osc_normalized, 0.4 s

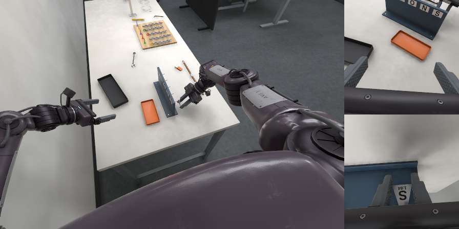R 572 -282 51, 6 71 -70, -100 7 -1, 31. L 572 94 218, 35 -71 -61, -90 -43 -2, 110. Camera 121 -28 743, 49 -22 -84, -40 -92 0

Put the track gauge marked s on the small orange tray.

[0.002, -0.095, 0.197, -0.038, -0.349, 0.115, 0.58, 0.000, -0.002, 0.001, 0.000, 0.000, 0.000, -1.00]
